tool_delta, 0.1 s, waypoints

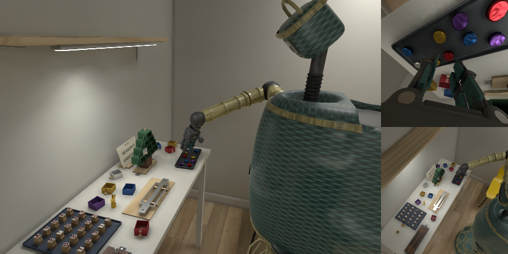R -2 651 1416, -24 91 33, -81 0 -58, 35. Base. Camera 722, 1 34 94, 100 -3 0

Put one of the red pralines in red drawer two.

R500501504 B500500500
